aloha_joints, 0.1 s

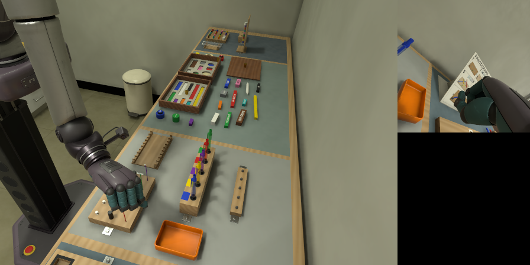R joints 25 58 -3 111 3 -58 -13, 562 -267 140, 38 -41 -83, 83 -24 50, 0, tips 35 65 102, 19 43 64, 6 40 64, -10 37 58, -22 38 55. Torso joints 824. Base. Camera 752 -544 649, -16 75 -64, 97 25 5
[0.432, 1.015, -0.057, 1.939, 0.050, -1.011, -0.226, 0.00, 0.035, 0.065, 0.102, 0.019, 0.043, 0.064, 0.006, 0.040, 0.064, -0.010, 0.037, 0.058, -0.022, 0.038, 0.055, 0.824, 0.000, 0.000, 0.000]

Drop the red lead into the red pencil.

[0.556, 1.053, -0.047, 1.956, -0.245, -1.056, -0.166, 0.00, 0.035, 0.065, 0.102, 0.020, 0.043, 0.064, 0.006, 0.040, 0.064, -0.010, 0.037, 0.058, -0.022, 0.038, 0.055, 0.823, 0.000, 0.000, 0.000]
